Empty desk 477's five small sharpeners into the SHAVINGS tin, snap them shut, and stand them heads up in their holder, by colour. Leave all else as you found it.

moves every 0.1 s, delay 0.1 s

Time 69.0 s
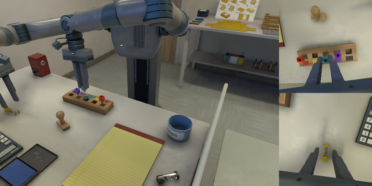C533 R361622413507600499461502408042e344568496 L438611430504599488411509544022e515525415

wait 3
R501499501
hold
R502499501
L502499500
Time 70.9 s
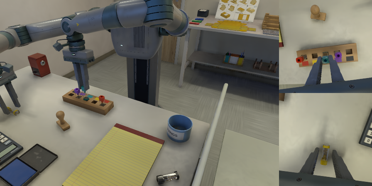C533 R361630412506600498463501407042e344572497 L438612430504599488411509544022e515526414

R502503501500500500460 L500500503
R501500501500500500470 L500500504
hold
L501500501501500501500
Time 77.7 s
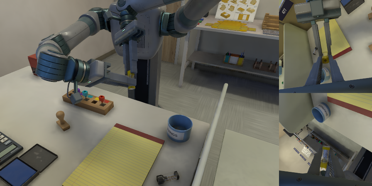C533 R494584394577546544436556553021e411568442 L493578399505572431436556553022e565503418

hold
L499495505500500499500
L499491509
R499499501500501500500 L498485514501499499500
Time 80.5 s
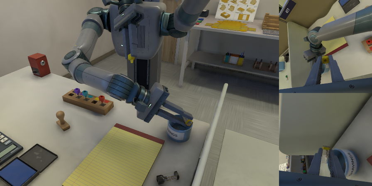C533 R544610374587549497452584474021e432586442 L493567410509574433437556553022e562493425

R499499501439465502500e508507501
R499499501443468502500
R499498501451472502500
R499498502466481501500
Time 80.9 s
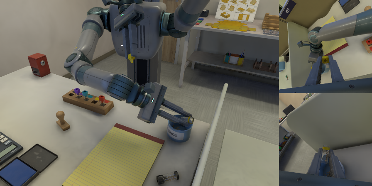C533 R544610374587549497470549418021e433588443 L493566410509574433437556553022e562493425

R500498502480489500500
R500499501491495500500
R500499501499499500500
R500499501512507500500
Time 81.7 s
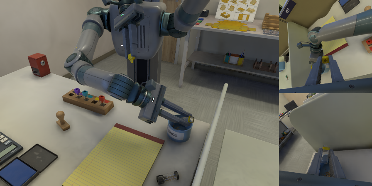C533 R544610374587549497463562431021e433588442 L493566410509574433437556553022e562493425

R499499502560534498500e497492498
R499499501561535498500
R499498501561535498500
R499499501557532498500
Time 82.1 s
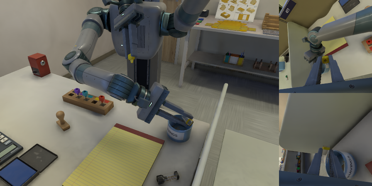C533 R544610374587549497451587496021e431585442 L493567410509574433437556553022e562493425

R498498502550528498500
R489493505536518500500e493491498
R478487510524507501500e486488499
R462479517516497501500e478485499
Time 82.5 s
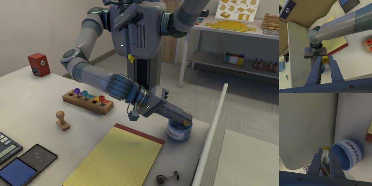C533 R542609375587550499456578545021e429583441 L493567410509574433437556553022e562493425

R448473522514491501500
R438467525514488502500
R433463528514486502500
R431462529515485502500
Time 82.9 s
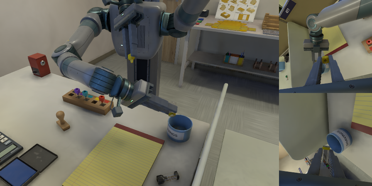C533 R528602380586550512452571551021e422579442 L493567410509574433437556553022e562493425

R431461529515485502500
R432462529515485502500e484476501
R435464527514486501500e487477500 L499499501
R445469523511488501500 L497498500
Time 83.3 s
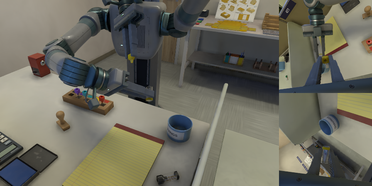C533 R505590390581548534441561554021e413571442 L493566410509574433437556553022e562493425

R458476518508491501500 L495500496
R474485512505494501500 L496510487501501501500
R486492507 L499522478503502502500
L502526475506502502500
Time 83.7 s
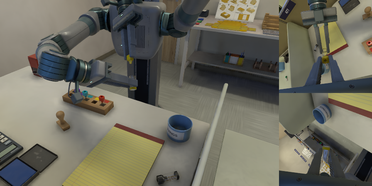C533 R494584394578546543437556553021e411568442 L491569407508575434437555554022e562496423

L503524478509501502500
L502517485510500501500
L501512492509499500500
L500507496
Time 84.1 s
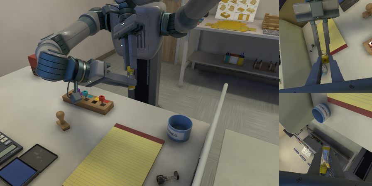C533 R494584394577546544436556553021e411567442 L492575401507581441436549560022e567503419

hold
hold
hold
hold
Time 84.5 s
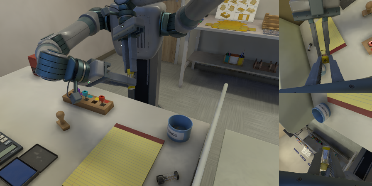C533 R494584394577546544436556553021e411567442 L492577401507582443436547560022e568504419

L500500500500501501500
L500501499499501501500
L500501498
L500500498
L500498498
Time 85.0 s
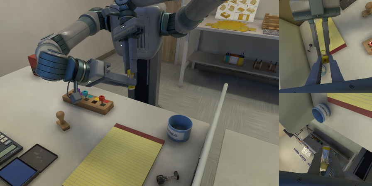C533 R494584394577546544436556553021e411567442 L492577400506582443436547561022e568504418

L500496497
L500496497
L500496498
L500498498496500500500
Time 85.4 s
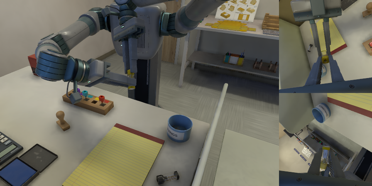C533 R494584394577546544437556554021e411567442 L492577399506582443436547561022e569505418

L500500498491501501500
L500502499487501501500e491497500
R500499504500499500500 L500503499485501501500
R499497505501499499500 L500504499489501500500
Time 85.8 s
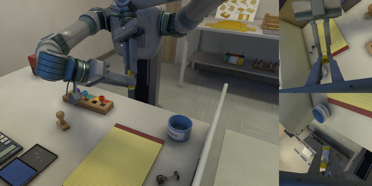C533 R494584393577546543437556554021e411567442 L493577399505576435436552557022e567504419

R499495507501498498500 L500505498
R499493508502498498500 L500506496
R499491509502497498500 L501507495
R500491510 L501507494
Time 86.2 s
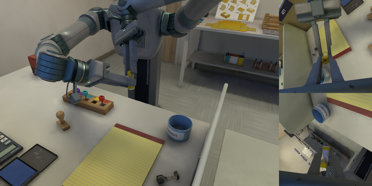C533 R494584394578546544437555554021e410568443 L492578399504573431437555554022e566503418

hold
R501493507501497498500 L501504497
R501495505500498499500 L501501499
R501497503 L501499501
R501498502499499500500 L501497503499500500500
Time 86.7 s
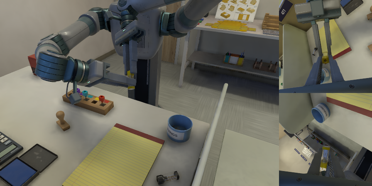C533 R494584394578546544437555554021e410568443 L492578399504573431437555554022e566503418

R500499501
L500498503499500500500
hold
R499500501
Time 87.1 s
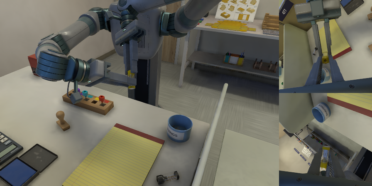C533 R494584394577546544436556553021e411567442 L493577399504572431436555554022e565503419

hold
hold
R499499501500500500521
hold
hold
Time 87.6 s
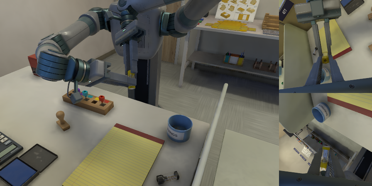C533 R494584394577546544436556553040e411568442 L493577399505572431436556553022e565503419

hold
R499499501
R492495498
R486490493499501500500 L498500502
R482485489496503500500 L492504507503498501500
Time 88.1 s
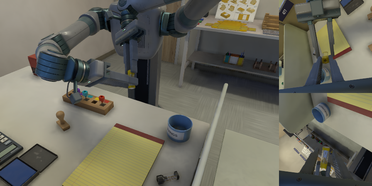C533 R493583393577546544436556553042e411567442 L493577400504572431436556554022e565503419

R483481487492506502500 L484511514507496503500
R491476489488509503500 L472519523512494505500
R500472491486511505500e474478508 L462525530517492507500e465513490
R505472495488510505500e479478506 L453528534520490508500
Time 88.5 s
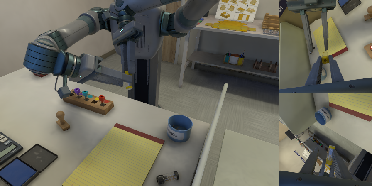C533 R489578389579550536439559553042e405562444 L488581403505577436433550555022e558505417

R506477498490507505492e486479505 L447527535522489509500
R504484500 L443526534522488509500
L440525531523487509500
L439527530523487508500
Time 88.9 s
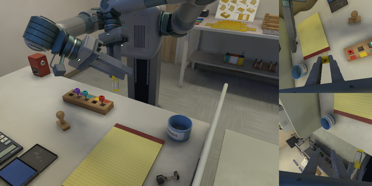C533 R490571388578557524439561551034e402556445 L472589413504590456423531555022e544511414

L440530528523486506500
R500499501500501500500 L446537526521487505500
L454543524518488503500e459540492
L469542518513491502500
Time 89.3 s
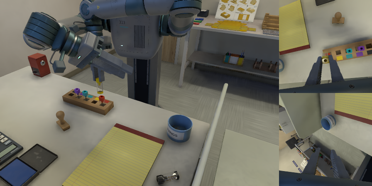C533 R490571388578558524440561551034e401556445 L454599422504598479414514548022e530522411

R501499501 L482536511
L493524505
hold
hold
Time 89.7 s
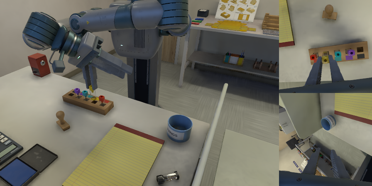C533 R490571388578558523440561552034e401556445 L448610425504599488411509544022e526528410

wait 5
R501499501
L501499500
hold
hold
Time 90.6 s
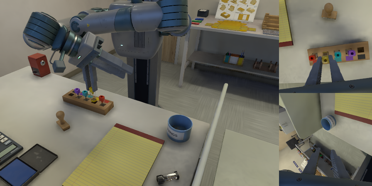C533 R491571388578558523440561552034e401556445 L448611425504599488411509544022e526529410

L501499501
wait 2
L500501501501499499500
L500504501
L500505501
